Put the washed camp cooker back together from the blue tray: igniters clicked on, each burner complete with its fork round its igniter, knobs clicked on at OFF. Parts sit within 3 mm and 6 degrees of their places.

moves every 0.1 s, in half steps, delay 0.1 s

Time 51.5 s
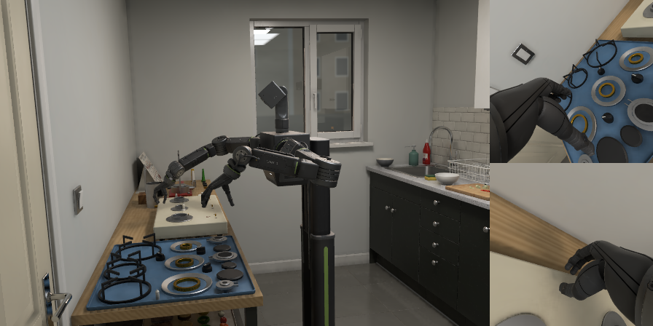C508 R387620796500600500403500523022t512522604i519556605m506556605r492534556l482533550e471550828 L479583617500600500600500495081t513510603i518411604m503410605r489410602l476412586e575556606

B496561527
B496564529
B496565530
B496564530
B496563529
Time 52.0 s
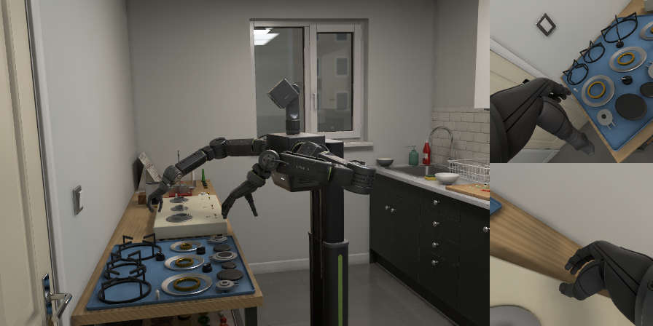C508 R391620747500600500401500513022t512522604i519556605m506556605r492534556l482533550e471550788 L500584578500600500600500505081t513510603i518411604m503410605r489410602l476412586e597556577

B496559527
B497553524
B497546521
B498538517
B499529513
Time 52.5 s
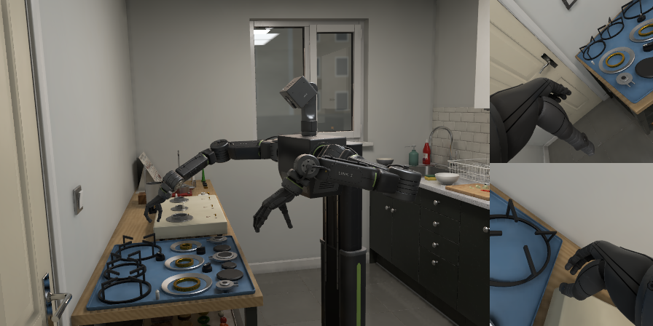C508 R399619702500600501400500504022t512522604i519556605m506556605r492534556l482533550e475550751 L524584544499600501599501514081t513510603i518411604m503410605r489410602l476412586e620556553

B500518508
B500508504
B501506503
B503513506
B505525511
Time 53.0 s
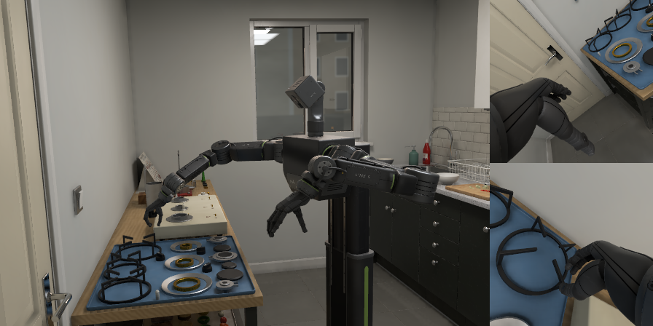C508 R402620689500600500400500501022t512522604i519556605m506556605r492534556l482533550e476550739 L531584535500600500598500517081t513510603i518411604m503410605r489410602l476412586e627556545

B507535517
B509545521
B511552525
B512558527
B512561529
